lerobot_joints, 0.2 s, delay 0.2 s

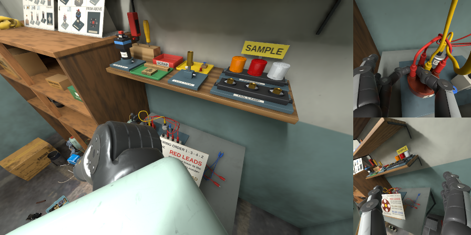R joints -16 51 51 142 -53 29 -165, 405 -226 575, 51 86 -7, 80 -50 -34, 126, tips 0 -75 145, 23 74 147, 0 74 147, -23 74 147. L joints -35 28 69 61 -51 18 106, 207 788 123, 86 32 -40, 35 -94 -1, 7, tips 0 16 144, 23 -79 145, 0 -9 146, -23 -79 144. Torso joints 939. Base. Head 61 43. Camera 89 66 812, 35 64 -68, 88 -48 0
{"right_j1.pos": -15.6, "right_j2.pos": 51.0, "right_j3.pos": 51.0, "right_j4.pos": 142.1, "right_j5.pos": -53.2, "right_j6.pos": 28.9, "right_j7.pos": -165.5, "right_grip.pos": 100, "right_thumb_x.pos": 0.0, "right_thumb_y.pos": -75.3, "right_thumb_z.pos": 145.1, "right_index_x.pos": 23.0, "right_index_y.pos": 73.6, "right_index_z.pos": 146.7, "right_middle_x.pos": 0.0, "right_middle_y.pos": 73.6, "right_middle_z.pos": 146.7, "right_ring_x.pos": -23.0, "right_ring_y.pos": 73.6, "right_ring_z.pos": 146.7, "left_j1.pos": -35.2, "left_j2.pos": 28.0, "left_j3.pos": 68.5, "left_j4.pos": 61.4, "left_j5.pos": -50.9, "left_j6.pos": 18.5, "left_j7.pos": 106.0, "left_grip.pos": 6, "left_thumb_x.pos": 0.0, "left_thumb_y.pos": 15.8, "left_thumb_z.pos": 143.8, "left_index_x.pos": 23.0, "left_index_y.pos": -78.8, "left_index_z.pos": 144.8, "left_middle_x.pos": 0.0, "left_middle_y.pos": -9.4, "left_middle_z.pos": 145.8, "left_ring_x.pos": -23.0, "left_ring_y.pos": -78.8, "left_ring_z.pos": 144.4, "t1.pos": 939.5, "forward.pos": 0.0, "left.pos": 0.0, "turn_left.pos": 0.0, "pan.pos": 61.1, "tilt.pos": 43.1}

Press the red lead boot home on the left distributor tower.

{"right_j1.pos": -15.6, "right_j2.pos": 51.1, "right_j3.pos": 51.2, "right_j4.pos": 141.9, "right_j5.pos": -53.3, "right_j6.pos": 29.2, "right_j7.pos": -165.4, "right_grip.pos": 100, "right_thumb_x.pos": 0.0, "right_thumb_y.pos": -75.3, "right_thumb_z.pos": 145.1, "right_index_x.pos": 23.0, "right_index_y.pos": 73.6, "right_index_z.pos": 146.8, "right_middle_x.pos": 0.0, "right_middle_y.pos": 73.6, "right_middle_z.pos": 146.8, "right_ring_x.pos": -23.0, "right_ring_y.pos": 73.6, "right_ring_z.pos": 146.8, "left_j1.pos": -35.9, "left_j2.pos": 26.8, "left_j3.pos": 69.7, "left_j4.pos": 65.0, "left_j5.pos": -51.7, "left_j6.pos": 15.4, "left_j7.pos": 108.1, "left_grip.pos": 0, "left_thumb_x.pos": 0.0, "left_thumb_y.pos": -5.2, "left_thumb_z.pos": 133.8, "left_index_x.pos": 23.0, "left_index_y.pos": -78.4, "left_index_z.pos": 145.0, "left_middle_x.pos": 0.0, "left_middle_y.pos": 21.6, "left_middle_z.pos": 126.9, "left_ring_x.pos": -23.0, "left_ring_y.pos": -78.8, "left_ring_z.pos": 144.4, "t1.pos": 938.7, "forward.pos": 0.1, "left.pos": 0.1, "turn_left.pos": 0.0, "pan.pos": 61.0, "tilt.pos": 43.1}
